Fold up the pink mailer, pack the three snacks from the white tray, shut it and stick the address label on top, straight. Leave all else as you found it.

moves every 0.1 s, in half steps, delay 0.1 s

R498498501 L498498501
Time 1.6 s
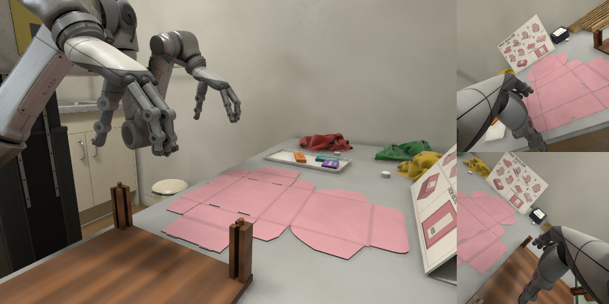C514 R465522346500600500593500464104t509490633i525612635m507613635r489613631e386537350 L489523443500600500407500536104t509510633i525388635m506387635r489387631e422542477

R498504501 L498504501
R498518501e500518500 L498518501e500518500
R498534501e500536500 L498536501e500536500
R498544501e500546500 L498546501e500546500
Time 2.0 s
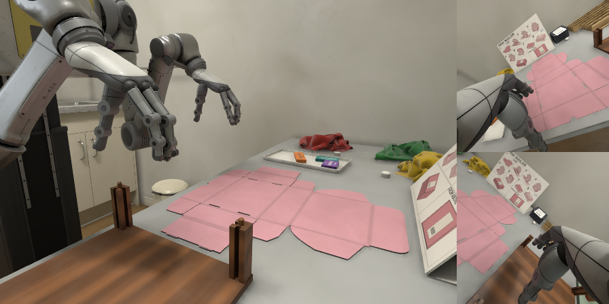C514 R464526346500600500593500464104t509490633i525612635m507613635r489613631e385541350 L489528443500600500407500536104t509510633i525388635m506387635r489387631e421545477

R500544500e500544500 L498544501e500544500
R498536501e505542498 L498534501e507542497
R498520501e508528498 L498520501e509528496
hold
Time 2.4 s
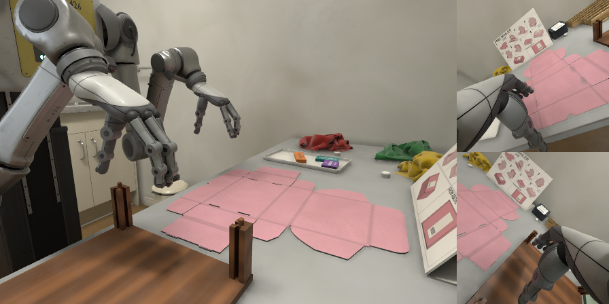C514 R465534346500600500593500464104t509490633i525612635m507613635r489613631e386549350 L489535443500600500407500536104t509510633i525388635m506387635r489387631e422554477

hold
hold
hold
hold
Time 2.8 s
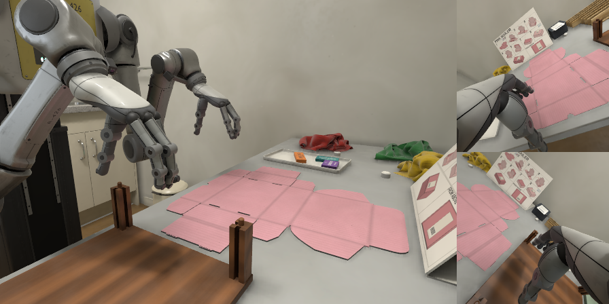C514 R465534346500600500593500464104t509490633i525612635m507613635r489613631e386549350 L489535443500600500407500536104t509510633i525388635m506387635r489387631e422554477

B499503499
B495511496
R497498503 B490523491
B485534487
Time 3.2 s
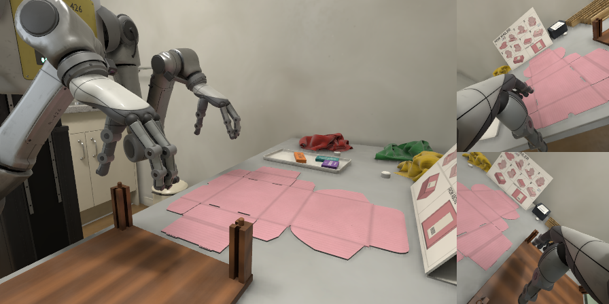C514 R463534349500600501593500462104t509490633i525612635m507613635r489613631e385549354 L489535445500600501407500537104t509510633i525388635m506387635r489387631e422554481

B480543484
B477551481
B475557478
B474560477
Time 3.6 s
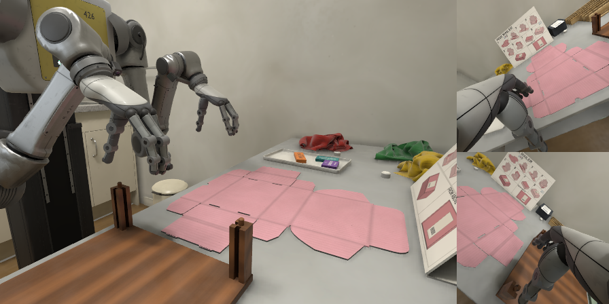C514 R457534367500600500591500458104t509490633i525612635m507613635r489613631e379549376 L488535462500600500409500542104t509510633i525388635m506387635r489387631e424554501

B473561477
B474560478
B475557479
B478550481
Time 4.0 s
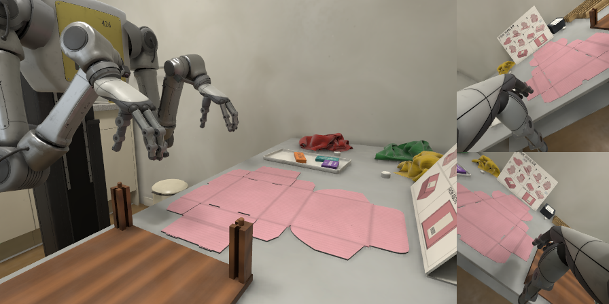C514 R452534390500600500588500452104t509490633i525612635m507613635r489613631e374549403 L489535482500600500412500548104t509510633i525388635m506387635r489387631e427554524

B481542484
B486532488
B490522491
B495510496
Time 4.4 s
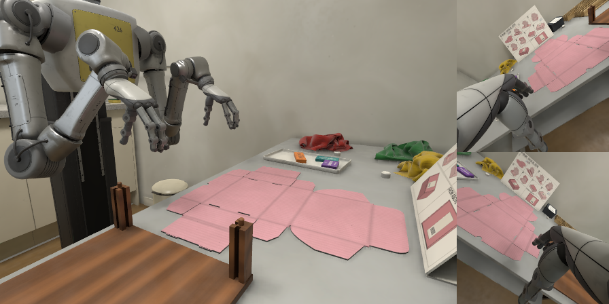C514 R450534402500600500586500448104t509490633i525612635m507613635r489613631e372549418 L490535493500600500414500552104t509510633i525388635m506387635r489387631e430554538

hold
hold
hold
hold
